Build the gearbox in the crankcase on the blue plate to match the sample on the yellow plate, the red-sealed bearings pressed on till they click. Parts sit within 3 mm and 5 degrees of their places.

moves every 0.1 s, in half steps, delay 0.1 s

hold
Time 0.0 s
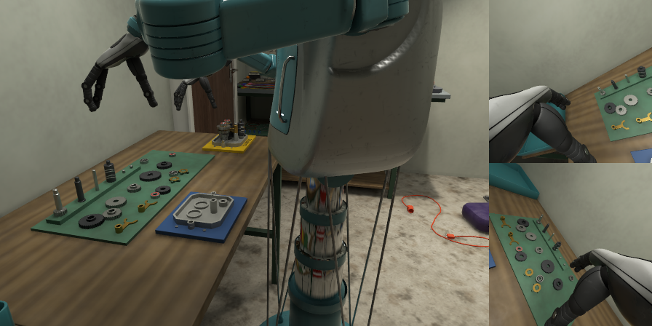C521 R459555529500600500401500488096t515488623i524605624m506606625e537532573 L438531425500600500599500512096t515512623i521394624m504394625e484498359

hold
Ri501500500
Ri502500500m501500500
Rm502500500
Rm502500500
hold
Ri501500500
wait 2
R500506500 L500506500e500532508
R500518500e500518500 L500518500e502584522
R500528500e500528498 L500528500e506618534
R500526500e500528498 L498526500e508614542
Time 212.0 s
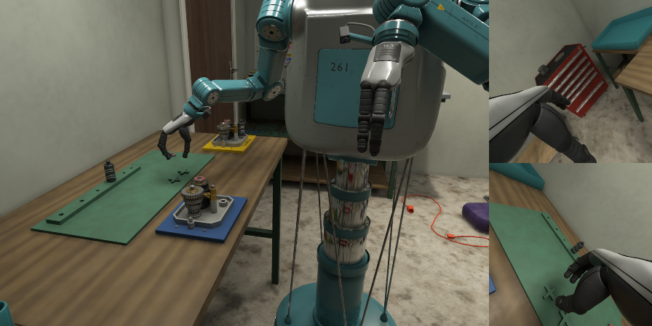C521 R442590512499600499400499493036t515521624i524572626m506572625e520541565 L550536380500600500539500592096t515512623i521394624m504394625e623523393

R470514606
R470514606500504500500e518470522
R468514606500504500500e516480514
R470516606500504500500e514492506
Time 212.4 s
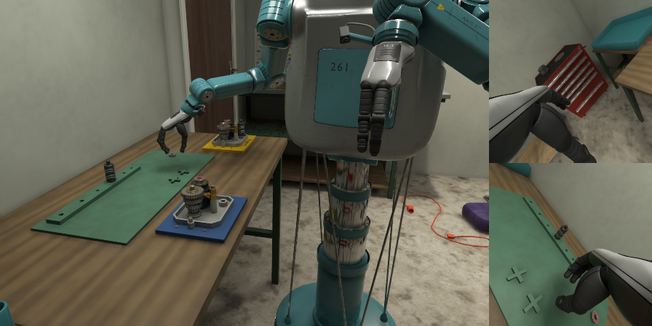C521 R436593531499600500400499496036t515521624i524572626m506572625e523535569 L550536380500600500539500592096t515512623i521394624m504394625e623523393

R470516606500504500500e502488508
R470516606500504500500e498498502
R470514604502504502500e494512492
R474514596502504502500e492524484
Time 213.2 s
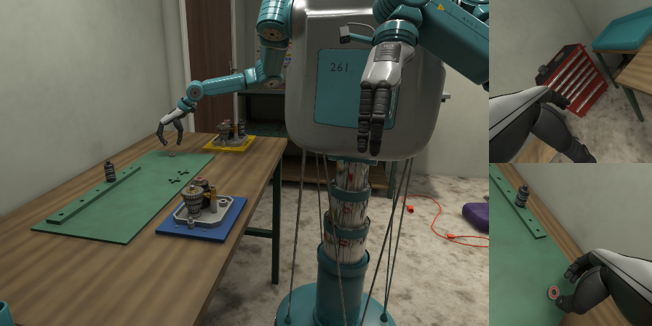C521 R425598568499600500400499500036t515521625i524572626m506572625e520534570 L550536380500600500539500592096t515512623i521394624m504394625e623523393

hold
hold
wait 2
R500502498
hold
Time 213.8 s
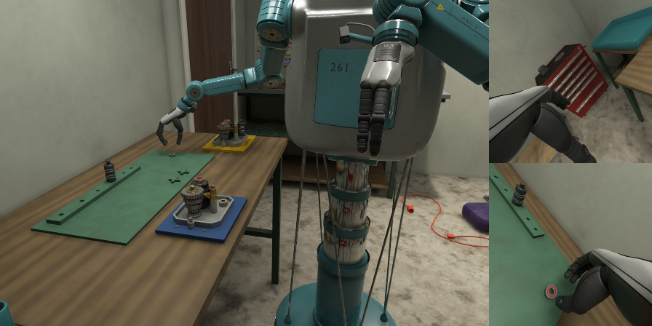C521 R425598569499600500400499501036t515521625i524572626m506572625e520534570 L550536380500600500539500592096t515512623i521394624m504394625e623523393

hold
hold
R502526494
R502550490
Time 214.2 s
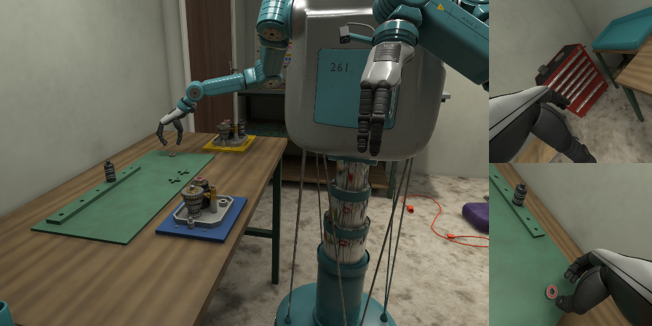C521 R425600568499600500400499501036t515521625i524572626m506572625e520535569 L550536380500600500539500592096t515512623i521394624m504394625e623523393

R500556490
R498544494
R500526498
hold
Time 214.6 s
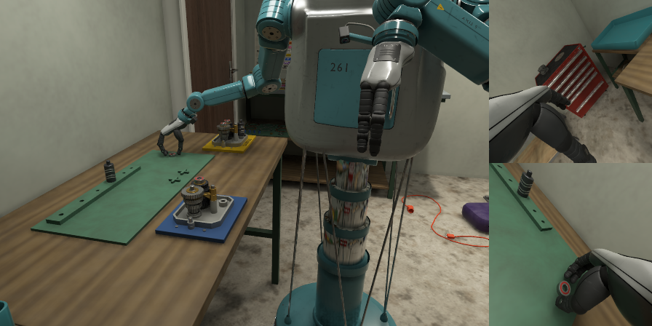C521 R425609567499600500400499501036t515521625i524572626m506572625e518539566 L550536380500600500539500592096t515512623i521394624m504394625e623523393

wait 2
Rt500503500i500497500m500498500
Rt500505500i500494500m500496500
Rt500505500m500496500
Rt500505500i500494500m500496500
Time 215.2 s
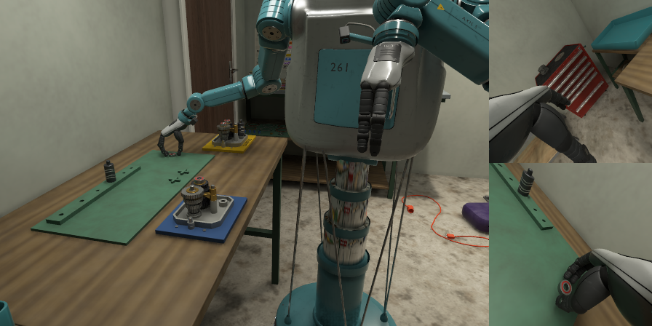C521 R425609567499600500400499501030t515524625i524568626m506569625e518539566 L550536380500600500539500592096t515512623i521394624m504394625e623523393

Rt500505500i500494500m500496500
Rt500505500i500494500m500496501
Rt500501499i499499499m500496500
Rt500501499i499500499m500495500
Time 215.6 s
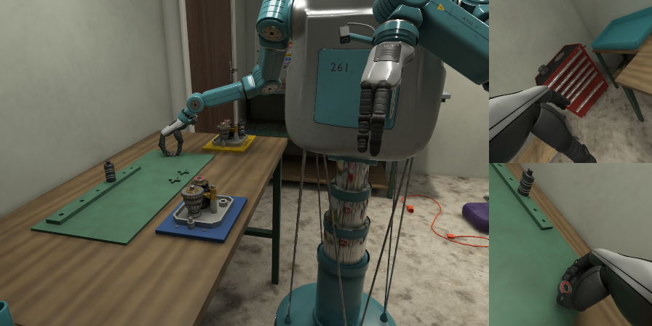C521 R425609567499600500400499501023t515526625i525563626m506565626e518539566 L550536380500600500539500592096t515512623i521394624m504394625e623523393

Rt500506499i499495499m500499499
Rt501511498i499493499m500498499
R500498500
R500482500
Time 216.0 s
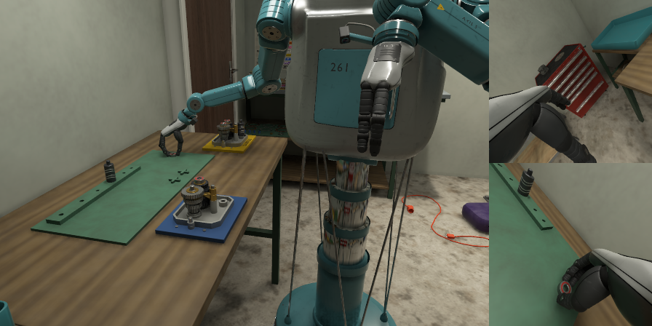C521 R425609567499600500400499501022t515527625i524563626m506564625e518539566 L550536380500600500539500592096t515512623i521394624m504394625e623523393

R500462494m500497499
R506456470
R512462440
R518472414
